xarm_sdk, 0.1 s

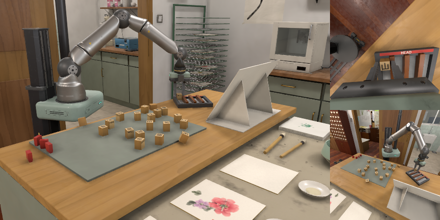R 563 265 50, 0 1 -100, 94 35 0, 35. Base. Camera 835 -1341 468, -21 93 -30, 98 22 1
arm.set_servo_cartesian([562.8, 265.0, 49.9, -180.0, -0.4, 110.6])
arm.set_gripper_position(270)
base.move(0.0, 0.0, 0.0)

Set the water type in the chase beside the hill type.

arm.set_servo_cartesian([563.5, 260.5, 70.9, -180.0, -0.4, 111.4])
base.move(0.1, 0.0, 0.0)
